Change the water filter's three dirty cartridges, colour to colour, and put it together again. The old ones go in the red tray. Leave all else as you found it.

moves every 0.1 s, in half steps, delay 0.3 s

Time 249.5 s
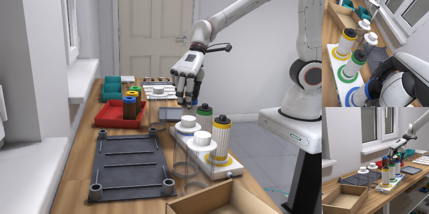C519 R531578497500600500446500416048t521531676i535601678m508600677r485561580l469559572e634463515

R500498500t501500500i500499500m500499500
Rt500499500i500501500m500501500
Rt500499500i500502500m500502500
Rt500499500i500502500m500502500
R502494500t500498500i500503500m500503500
R502478500t500492500i500508500m500508500r500499502l501498503
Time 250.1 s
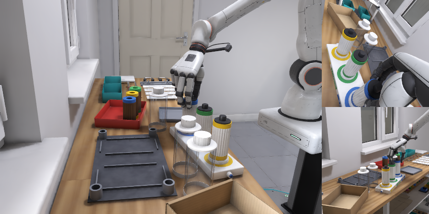C519 R531578497500600500446500416052t521529677i535602678m508602678r485561580l469559572e634463515

R502456500t500492500i499509500m500508500r500497509l501496505
R500434502500504500500t500495500i499506500l501497507
R496422504500508500500r500499504
R481422514500514498500m500501500r500500503
R462434527500518498500r500500503l501500502
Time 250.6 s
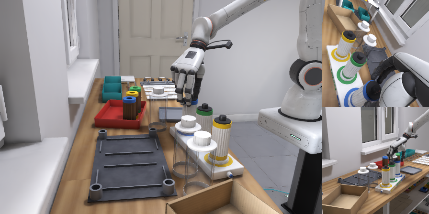C519 R531574497499600500446500416067t521522677i534610678m508610678r486559583l469557575e637463514

R440460544500520500500l501500502
R427488555500522500500r500500503l501500502
R419500559500522500500r500500503l501500503
R421502559502520500500
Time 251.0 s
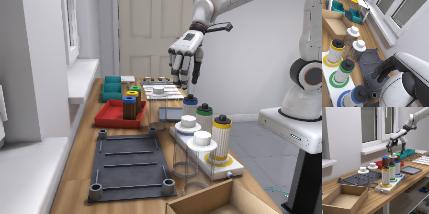C519 R527558500500600500438500422070t521521677i534612678m508612678r486558590l469556580e641462514

R425506557502520502500l500500502
R434514550500518502500
R457526532500512504500
R477534516502506504500
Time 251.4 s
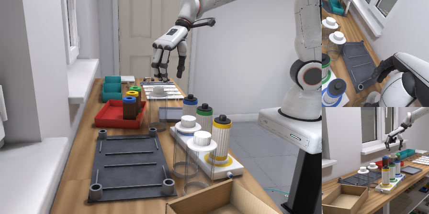C519 R511556513501600500426501432070t521521677i534612678m508612678r486558593l470555584e628465517

R494524505
hold
hold
hold
